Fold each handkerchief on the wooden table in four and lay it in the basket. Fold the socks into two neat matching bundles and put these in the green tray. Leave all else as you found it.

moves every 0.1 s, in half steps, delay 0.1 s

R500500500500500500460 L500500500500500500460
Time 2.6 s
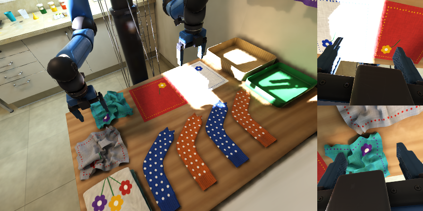C550 R421622342500600500409500458094e411567421 L527601394500600500409500458094e512567468

R504500501500496500460 L500502500500502500460
R508502503500492500460 L499504497500508500460
R513504504500488500500 L497510495500514500500
R520506504500482500460 L496514492500518500460
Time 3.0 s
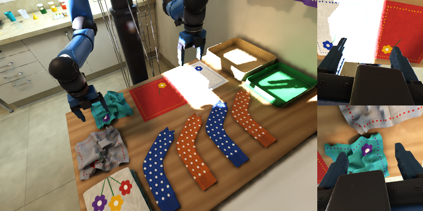C550 R423623342500600500411500454081e412567421 L526602393500600500408500462074e512567468

R527508507500476500460 L496518492500522500463
R533510509500472500470 L495522490500528500500
R535510510500468500500 L496526488500532500500
R537510508500466500500 L496528488498534499500
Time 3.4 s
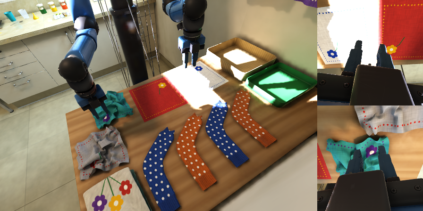C550 R429625343500600500422500438030e413567422 L525606391500600500402500480030e511567467

R537510508500466500500 L496528488500534500500
R537510508500466500500 L496528488500534500500
R537512508501464498500 L494528485500534500500
R537512508501464498500 L494528487500534500500
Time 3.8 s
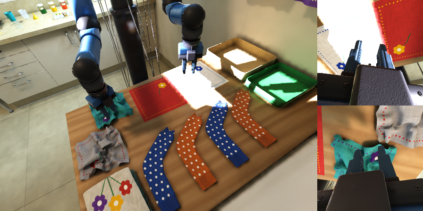C550 R437627345500600500441500419030e416567422 L525613388500600500400500506030e511567466

R539510509500466500500 L496526488498534499500
R539510511500466500500 L496526488498534499500
R539512511500464500500 L494528487500534500500
R537512508498466499500 L494528487500534500500
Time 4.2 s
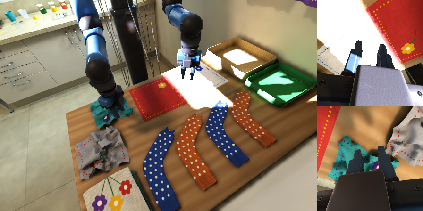C550 R446630347500600500465500406030e419567422 L523619385500600500405500532030e511566465

R537510508500466500500 L494528487500534500500
R539510509500464500500 L494528487500534500500
R537510508501466498500 L496526486500534500500
R537512510501466498500 L496526488500534500500
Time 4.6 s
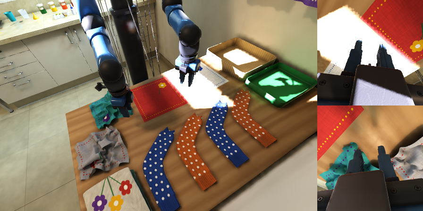C550 R454633349500600500491500400030e422566422 L522625382500600500417500556030e511564462

R539512511500466500500 L496528488500534500500
R539510509500464500500 L496528488497534501500
R537510508500466500500 L494526487497534501500
R535510508498468499500 L494526487500532500500
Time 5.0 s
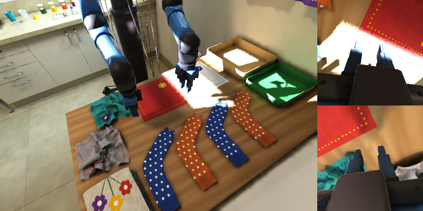C550 R463635351500600500518500402030e426565421 L521632380500600500435500576030e511563458

R531508508498470499500 L496522488500528500500
R525508508500476500500 L496518492500524500500
R521506505501482498500 L496514494500520500500
R516504503501486498500 L497510495498514499500
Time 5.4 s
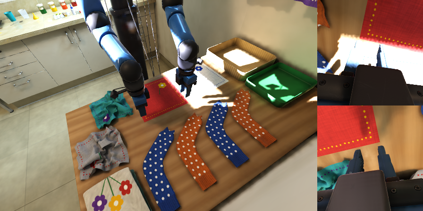C550 R469637353500600500538500408030e429564421 L520637377500600501452499588030e511561455

R509502503500492500500 L499506497498508499500
R504500501
hold
hold
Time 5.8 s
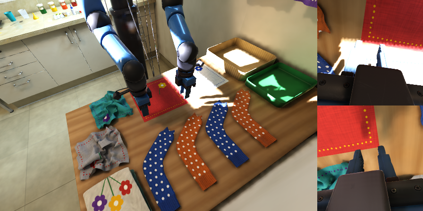C550 R471638353500600500543500410030e430563420 L520638377500600500457500590030e511560454

R499502502 L500502500
R499510502 L500510500
R497520501 L500518500
R498526499 L501526503
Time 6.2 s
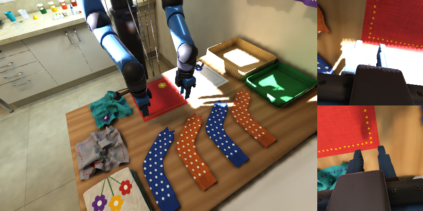C550 R471640353500600500543500410030e430563420 L520640377500600500457500590030e511560454

R500532500 L501532503
R499534502 L500534500
R499532502 L500532500
R498528499 L499528502
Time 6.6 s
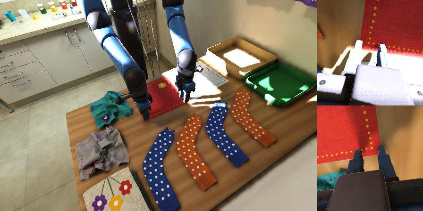C550 R471647354500600500543500410030e431562418 L520647377500600500457500590030e511558451

R497522501 L500522500
R499512502 L500512500
hold
hold
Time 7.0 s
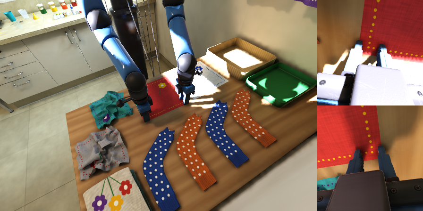C550 R471650354500600500543500410030e432561416 L520650377500600500457500590030e511556448

hold
R499504502500500500493 L500504500500500500493
hold
hold
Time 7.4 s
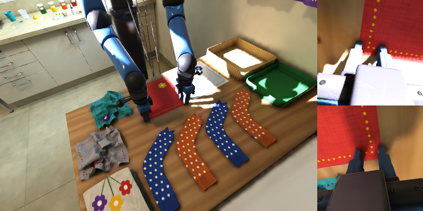C550 R471650354500600500543500410030e432561417 L520650377500600500457500590030e511556448

R500504500500500500504 L499504502500500500504
hold
hold
R500504500500500500494 L500504500500500500494
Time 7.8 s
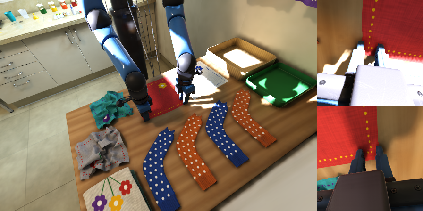C550 R471650354500600500543500410023e432561417 L520650377500600500457500590023e511556448

hold
hold
hold
hold
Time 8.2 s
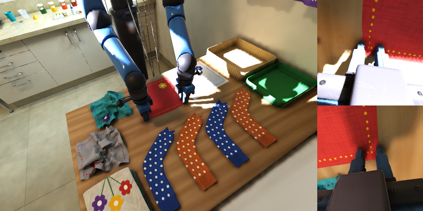C550 R471650354500600500543500410024e432561417 L520650377500600500457500590017e511556448

hold
hold
hold
hold
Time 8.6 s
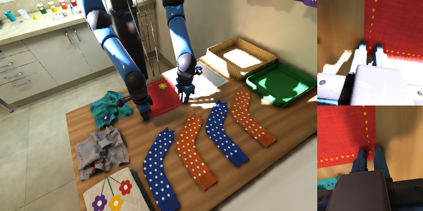C550 R471650354500600500543500410017e432561417 L520650377500600500457500590017e511556448

hold
R500504500500500500494 L500504500500500500494
hold
hold
hold
